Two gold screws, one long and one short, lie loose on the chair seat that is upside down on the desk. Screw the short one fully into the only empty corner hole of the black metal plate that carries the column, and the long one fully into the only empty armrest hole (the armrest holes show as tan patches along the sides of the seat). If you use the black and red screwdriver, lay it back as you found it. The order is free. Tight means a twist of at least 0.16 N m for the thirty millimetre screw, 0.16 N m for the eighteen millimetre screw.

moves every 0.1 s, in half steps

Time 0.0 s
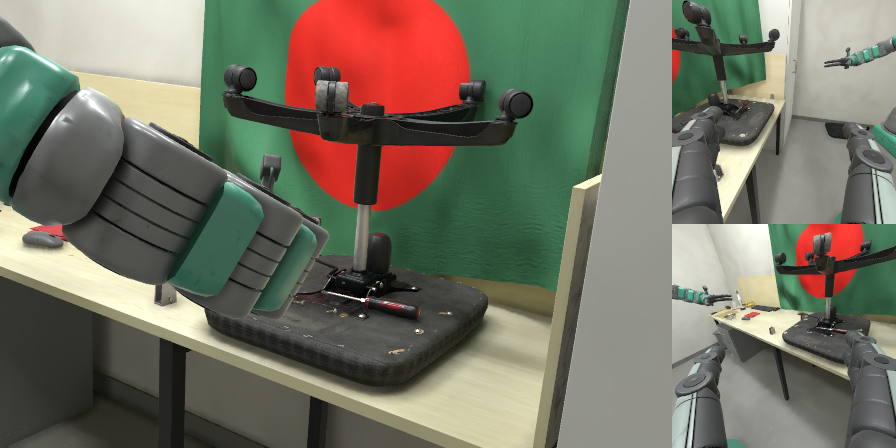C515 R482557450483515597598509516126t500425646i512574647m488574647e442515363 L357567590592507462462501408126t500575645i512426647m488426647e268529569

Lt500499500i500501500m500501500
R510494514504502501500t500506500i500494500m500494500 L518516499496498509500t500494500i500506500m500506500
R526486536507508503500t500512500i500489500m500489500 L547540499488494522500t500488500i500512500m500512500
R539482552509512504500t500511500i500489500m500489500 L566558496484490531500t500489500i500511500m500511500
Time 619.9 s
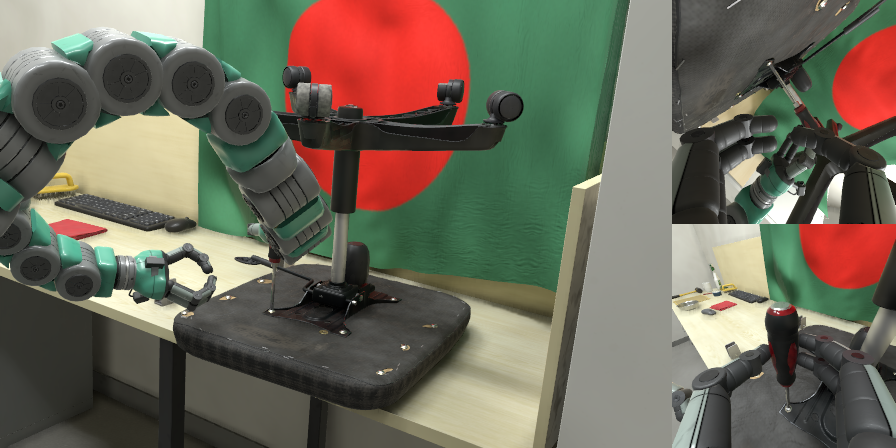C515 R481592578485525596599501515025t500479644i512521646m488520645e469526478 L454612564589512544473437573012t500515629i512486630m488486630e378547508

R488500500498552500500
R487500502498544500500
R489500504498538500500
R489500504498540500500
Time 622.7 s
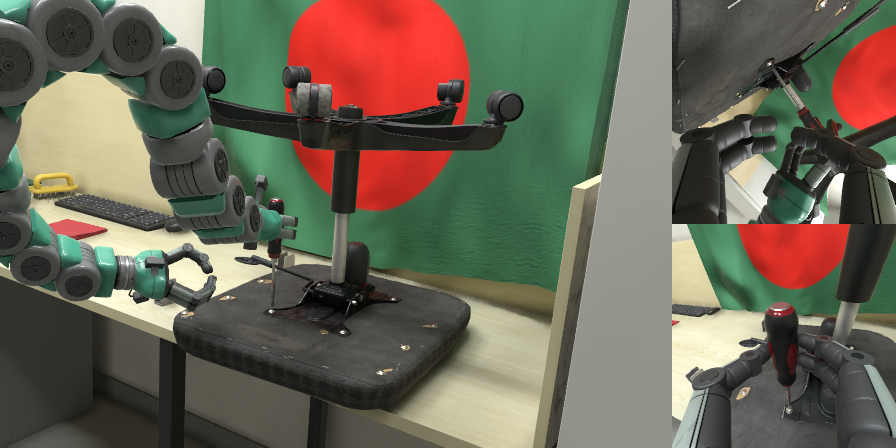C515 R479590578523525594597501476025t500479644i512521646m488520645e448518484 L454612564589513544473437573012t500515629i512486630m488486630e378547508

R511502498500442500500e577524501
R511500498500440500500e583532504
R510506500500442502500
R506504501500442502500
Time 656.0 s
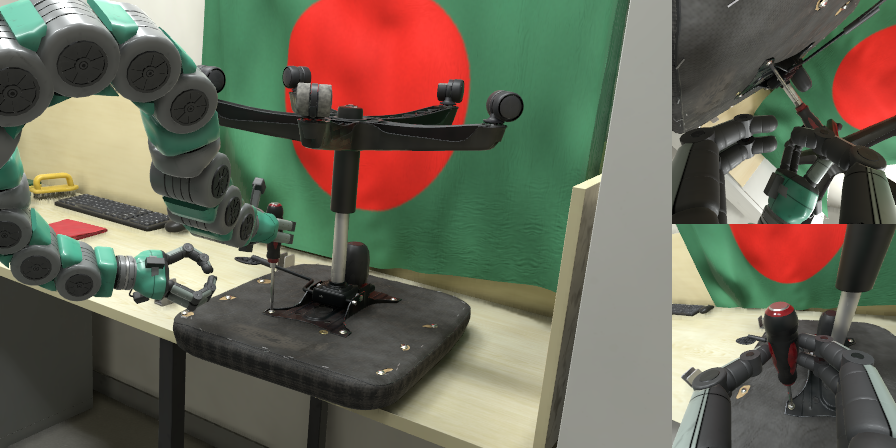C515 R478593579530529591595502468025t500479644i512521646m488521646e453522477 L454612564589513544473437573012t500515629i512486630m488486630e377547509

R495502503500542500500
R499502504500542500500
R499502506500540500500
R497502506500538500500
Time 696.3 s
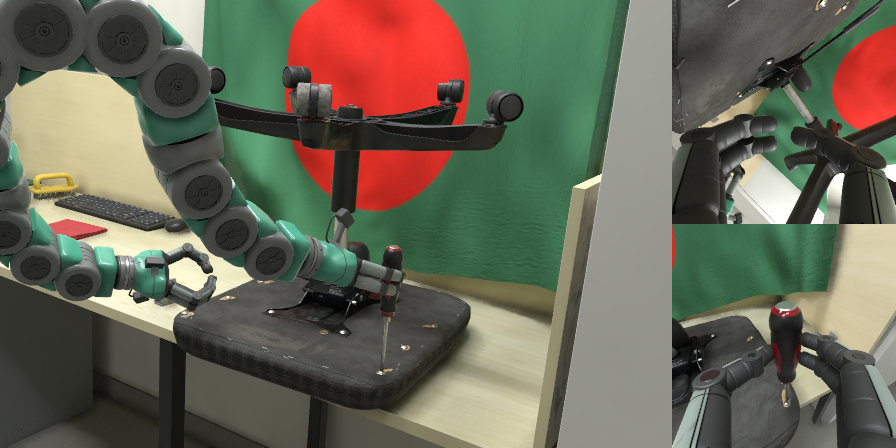C515 R528593521579531553556499417024t500482642i512524647m488522646e455516458 L454612563589513544473437573012t500515629i512486630m488486630e377547509

R498512502500512502500
R498510502500514502500
R498510502500514502500
hold
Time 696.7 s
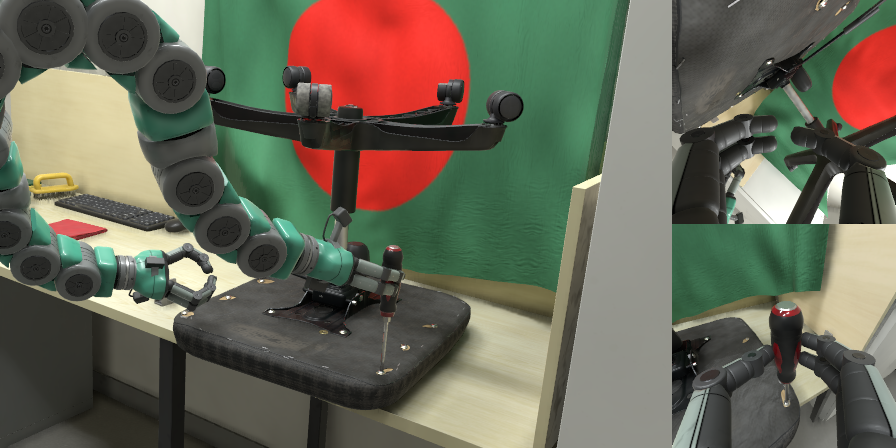C515 R528593521582531547550499413024t500482642i512524647m488522647e452516463 L454612563589513544473437573012t500515629i512486630m488486630e378547509

hold
Rt500523490i500472488m500475489
hold
R500510500500504502500
R500512502500508502500
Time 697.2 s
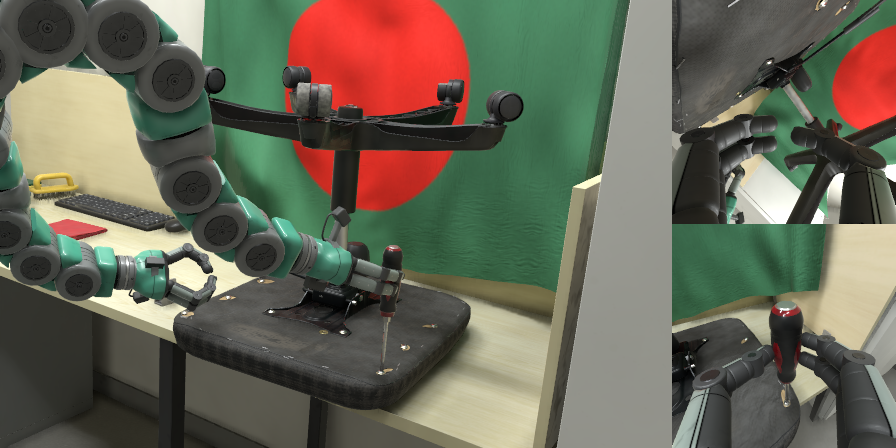C515 R528593521583531546548499413024t500483642i512524647m488522646e452516464 L454612563589513544473437573012t500515629i512486630m488486630e378547509

R498512502500512502500
R498512502500514502500
R498512502500514502500
Re488506530
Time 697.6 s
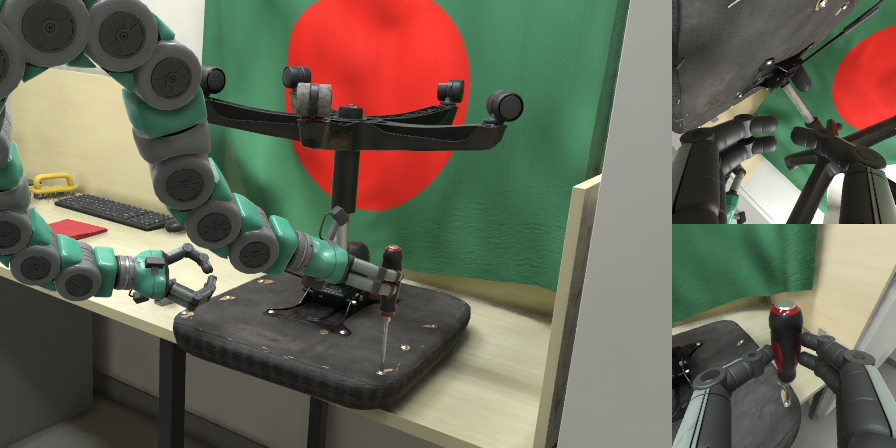C515 R528593521586532540542500409024t500483642i512524647m488522646e449515469 L454612563589513544473437573012t500515629i512486630m488486630e378547509

hold
hold
R500512500500508502500t500521491
R500512502500512502500
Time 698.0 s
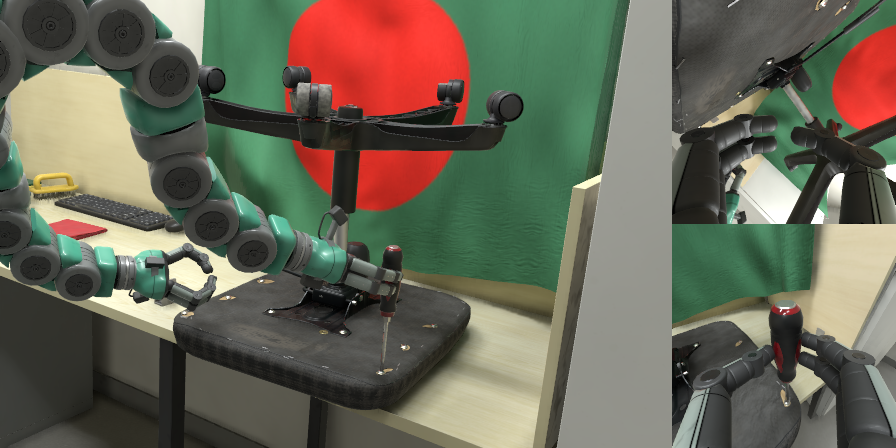C515 R528593521587532539541500409023t500483642i512524647m488522646e448515471 L454612563589513544473437573012t500515629i512486630m488486630e378547509

R500512502500514500500
R500512502500514500500
Rt500522491m500479492
hold
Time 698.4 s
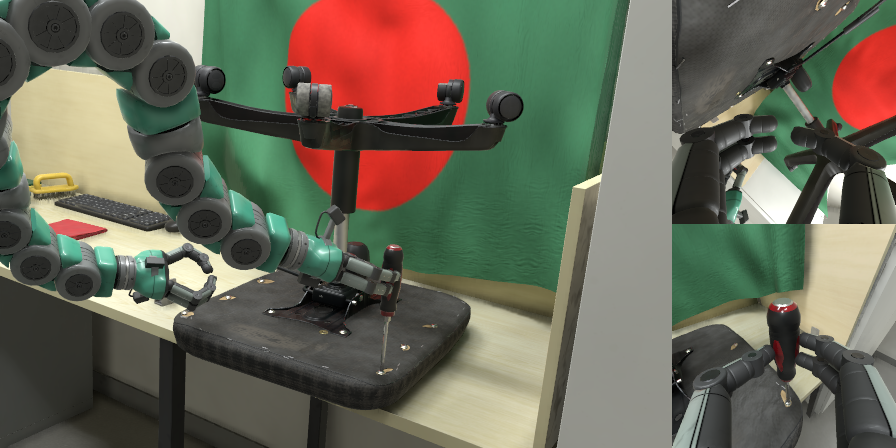C515 R527593522590531532534500406021t500483642i512523647m488519645e446516476 L454612563589513544473437573012t500515629i512486630m488486630e378547509

hold
R502508498498496502500
R503504496498488502500
R503502494500488502500
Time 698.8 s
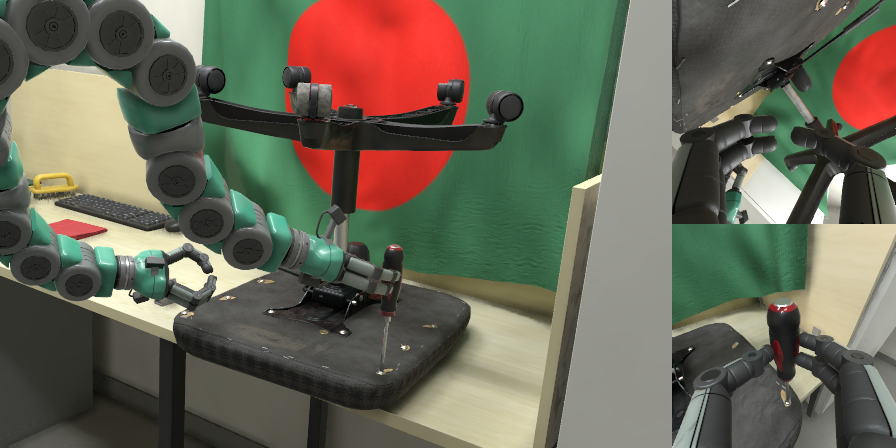C515 R527593521588532535537500407021t500482643i512522647m488519645e447515473 L454612564589513544473437573012t500515629i512486630m488486630e378547509

R501500496500490500500
R500496498498494500500
R502492498498496500500
R502486500
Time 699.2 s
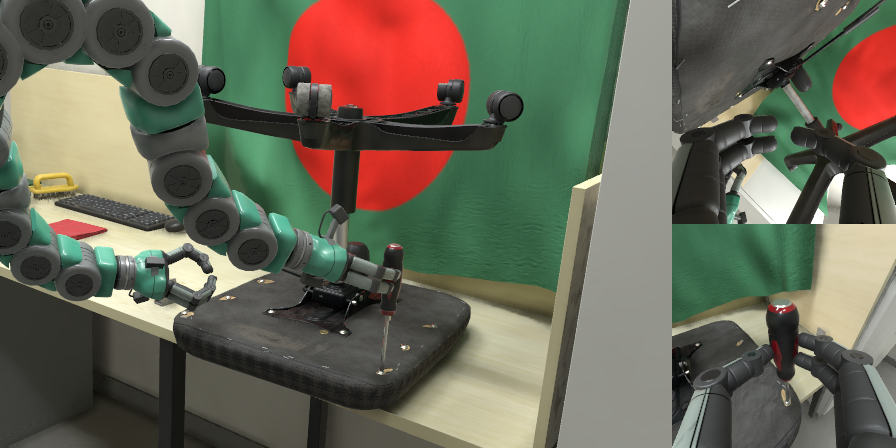C515 R527592521586532540542500409021t500481644i512521646m488518645e448514469 L454612564589513544473437573012t500515629i512486630m488486630e378547509

R500484500t500525488i500476489m500482492
R500488500t500527487i500475489m500480492
hold
hold
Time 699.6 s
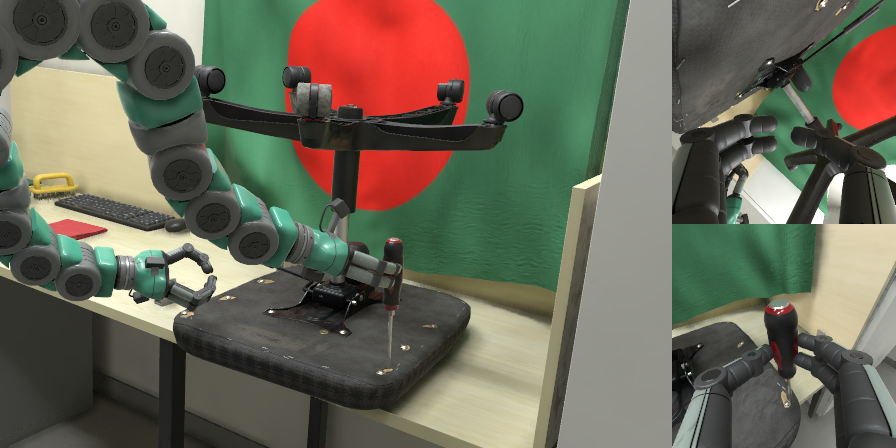C515 R528590521586532540542500409021t500481644i512521646m488518645e447513469 L454612564589513544473437573012t500515629i512486630m488486630e378547509

hold
R502488509508500510500t500524490i500477491m500482493
R507478516515500519500t500522491i500478492m500483494
R510474520516500523500t500521492i500479492m500485494
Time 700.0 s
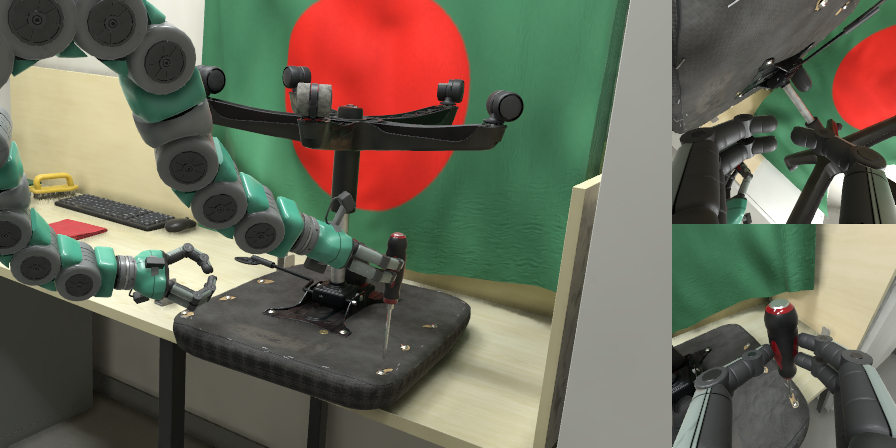C515 R529588523583537542542509410021t500481644i512521647m488518645e448511466 L454612563589513544473437573012t500515629i512486630m488486630e378547509

R509482518515500525500t500520492i500480492
R509490516515500527500t500519492m500486495
R513492515513502527500i500481493
R513500515511502529500m500487495
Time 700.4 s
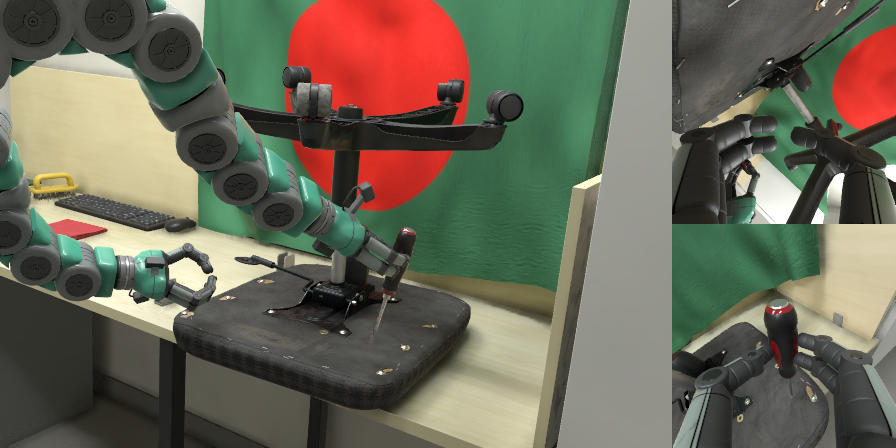C515 R530586526577546545538523411022t500481645i512521647m488518645e451506462 L454612563589513544473437573012t500515629i512486630m488486630e378547509

R513506515511502529500i500482493
R515510515511502529500t500518492
R515514515509502528500
R515516515509502528500
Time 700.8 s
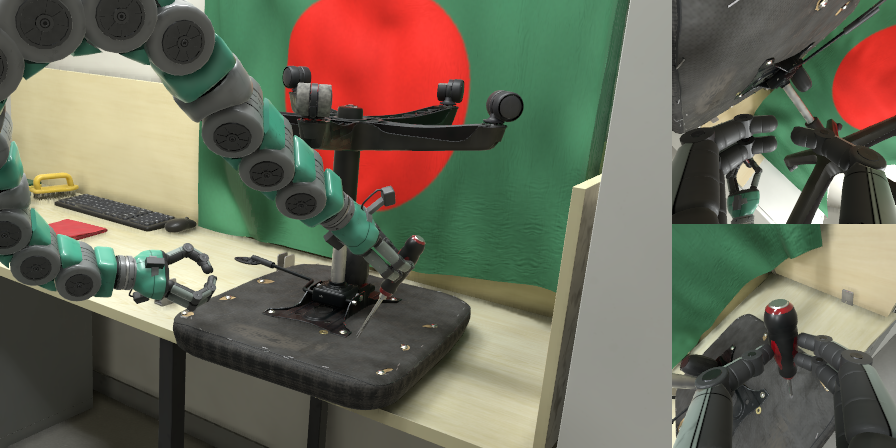C515 R534589530566559547529538412022t500481645i512521647m488518645e454505464 L454612563589513544473437573012t500515629i512486630m488486630e378547509

R515516515509502528500
R514518513509500528500
R515516515509500528500
R513520517508502530500
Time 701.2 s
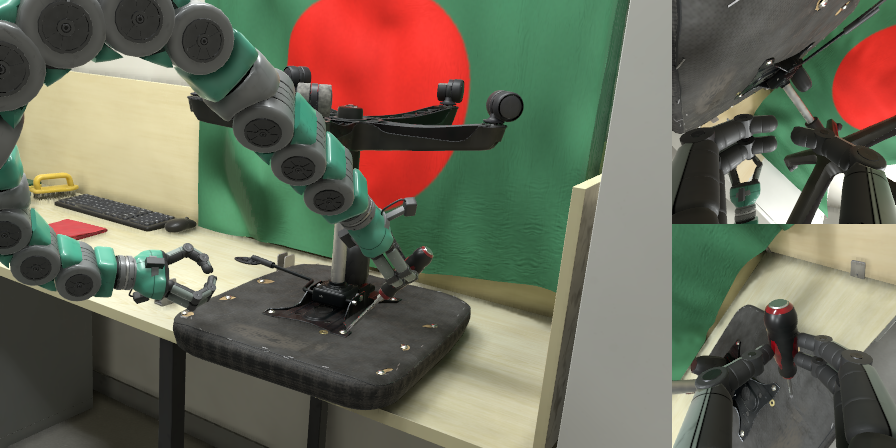C515 R536593533553568551520548415022t500481645i512521647m488518645e459505467 L454612563589513544473437573012t500515629i512486630m488486630e378547509

R510522520508502530500
R508522522506502530500
R508524522507502528500m500488496
R507528526505502527500
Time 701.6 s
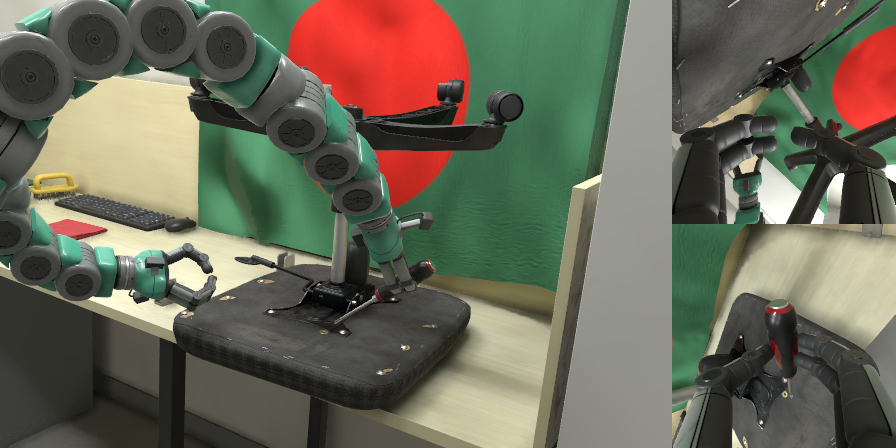C515 R537598538539576553507555417022t500481645i512521647m488518645e465509473 L454612563589513544473437573012t500515629i512486630m488486630e378547509

R505532527505502529500
R504530533502500531500
R504534533502500531500
R503532535501500529500
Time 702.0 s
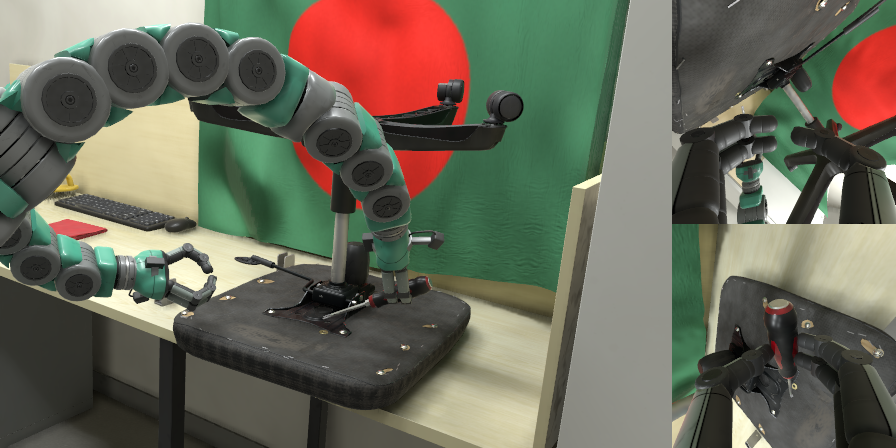C515 R537604544524581553496555417022t500481645i512521647m488518646e474516478 L454612564589513544472437573012t500515629i512486630m488486630e378547509

R503530535501500529500
R499534536498500530500
R497530536498500530500
R495534536496500530500
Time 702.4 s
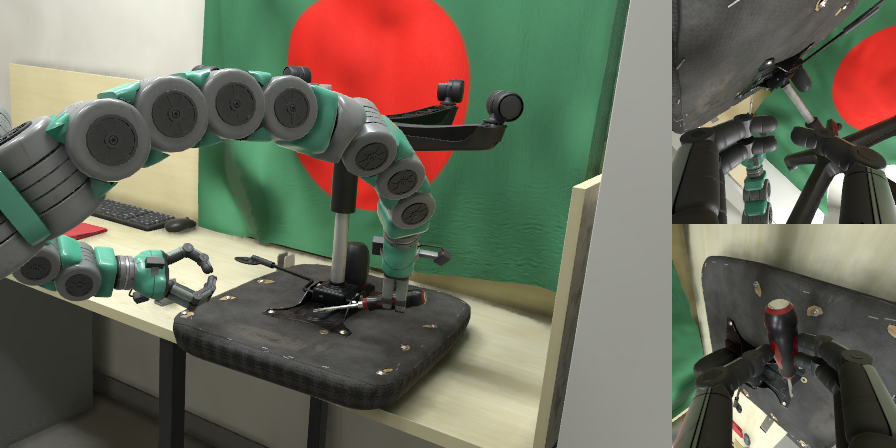C515 R536611552504586551483551416022t500481645i512521647m488518646e484527482 L454612563589513544473437573012t500515629i512486630m488486630e378547509

R493534537496502530500
R492538541496504530500
R489540547497506528500
R484540550497508528500
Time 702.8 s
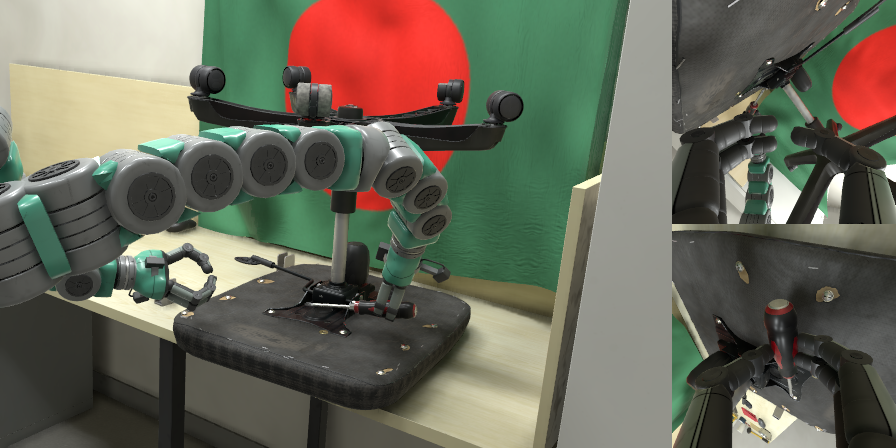C515 R534619561488587548470543415022t500481645i512521647m488518646e494542487 L454612563589513544473437573012t500515629i512486630m488486630e378547509

R480538549497508526500
R488524530499506516500
hold
hold
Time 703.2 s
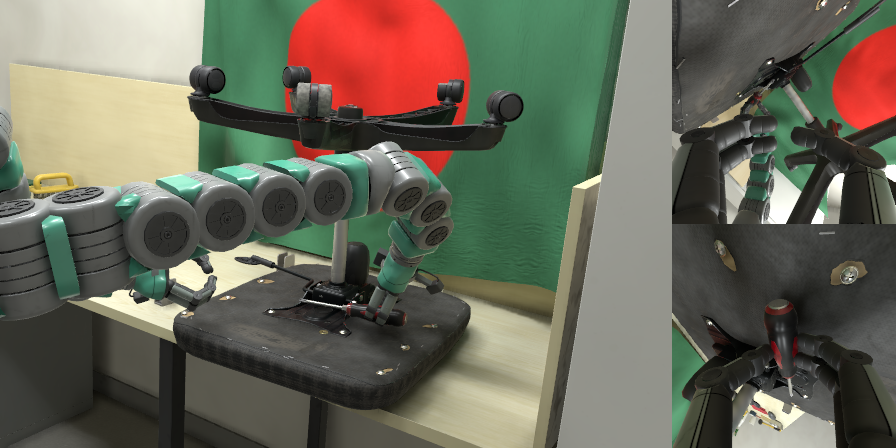C515 R532624566481586548463539416022t500481645i512521647m488518646e497555492 L454612563589513544473437573012t500515629i512486630m488486630e378547509

hold
R500506500 L500500500
R500510500
R498512500
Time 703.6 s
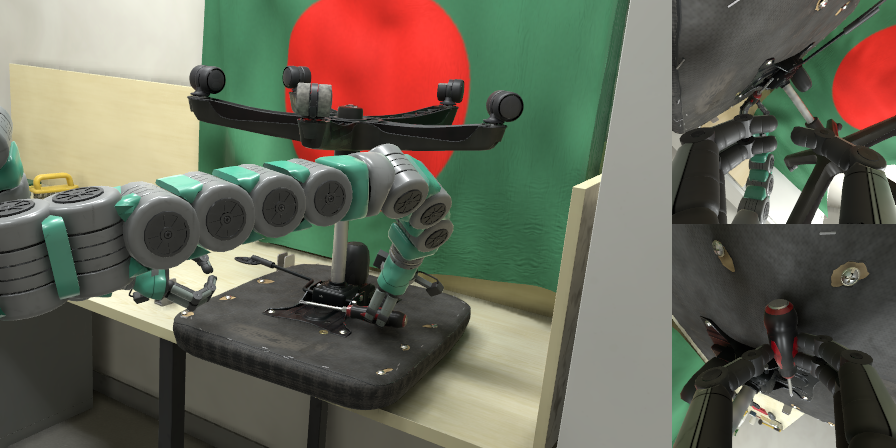C515 R532624566481586548463539416022t500481645i512521647m488518646e497555492 L454612563589513544473437573012t500515629i512486630m488486630e378547509

R498510500
R498508500
R500508500
R500506500
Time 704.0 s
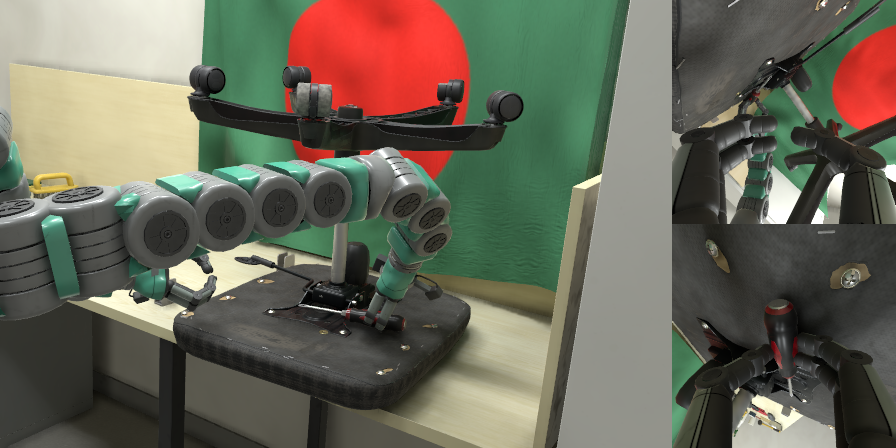C515 R532627566481586548463539416022t500481645i512521647m488518646e497555492 L454612563589513544473437573012t500515629i512486630m488486630e378547509

R500506500
hold
R500502500
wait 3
R500500500
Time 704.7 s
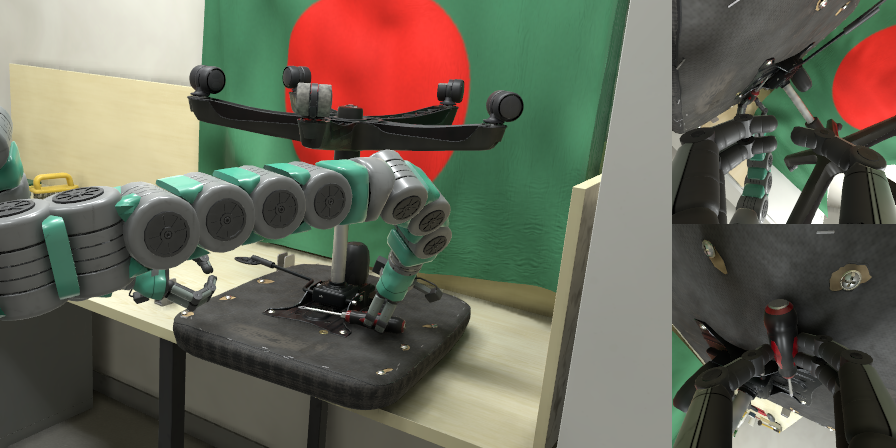C515 R532627566481586548463539416022t500481645i512521647m488518646e497556492 L454612563589513544473437573012t500515629i512486630m488486630e378547509

R500502500
R500504500
R500504500
R500504500
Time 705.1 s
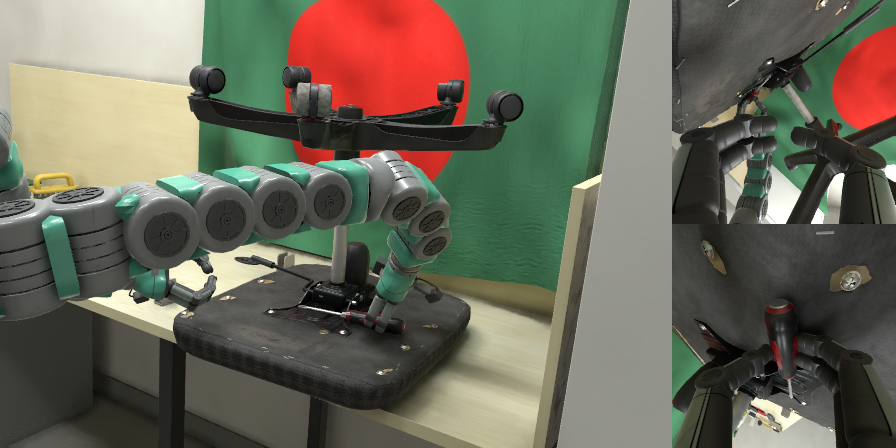C515 R532628566481586548463539416022t500481645i512521647m488518645e497556492 L454612563589513544473437573012t500515629i512486630m488486630e378547509

R500506500
R500500500t500519492i500483494m500489497
hold
R500500500
hold
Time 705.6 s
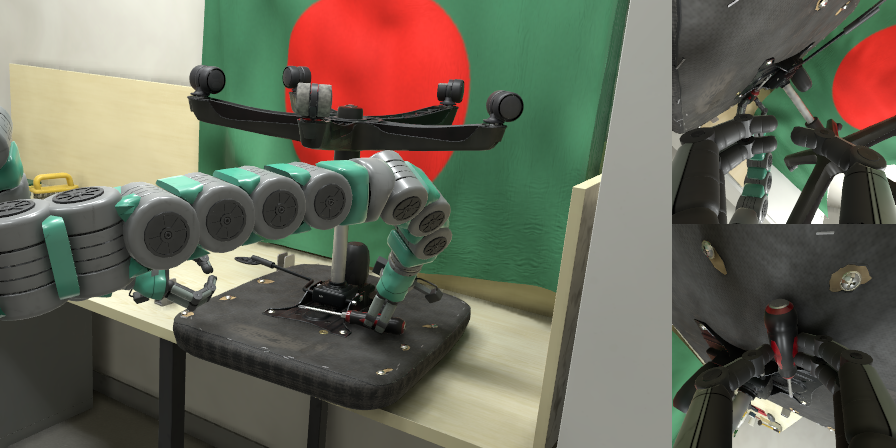C515 R532627566481586548463539416022t500481645i512521647m488518646e497556492 L454612563589513544473437573012t500515629i512486630m488486630e378547509

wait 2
Rt500517492i500484494m500490496
Rt500508497i500493498m500496499
Rt500499500i500501500m500501500
Rt500499500
Rt500499500i500501500m500502500
